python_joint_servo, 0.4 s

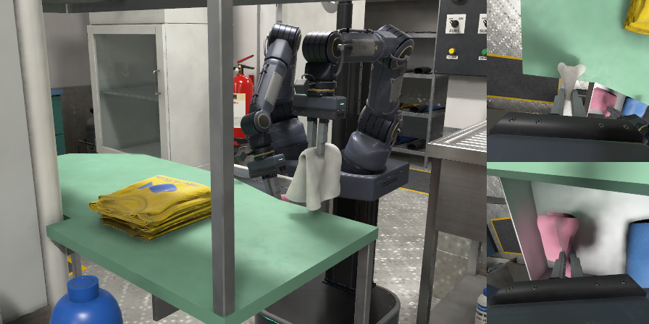R joints -53 57 -35 98 48 40 -7, 438 80 796, 1 35 -94, -1 -94 -35, 9. L joints 8 39 12 51 -28 89 3, 595 316 1008, 5 0 -100, 3 -100 0, 12. Torso joints 436. Base. Camera 1520 923 1267, -72 -64 -26, -67 75 0
right.servo_j([-0.917, 0.992, -0.611, 1.713, 0.837, 0.706, -0.130])
right.gripper.move(0.009)
left.servo_j([0.140, 0.677, 0.213, 0.885, -0.485, 1.548, 0.046])
left.gripper.move(0.012)
torso.move(0.436)
base.move(0.000, 0.000, 0.000)

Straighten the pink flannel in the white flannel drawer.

right.servo_j([-0.745, 0.950, -0.481, 1.780, 0.942, 0.628, -0.354])
right.gripper.move(0.004)
left.gripper.move(0.006)
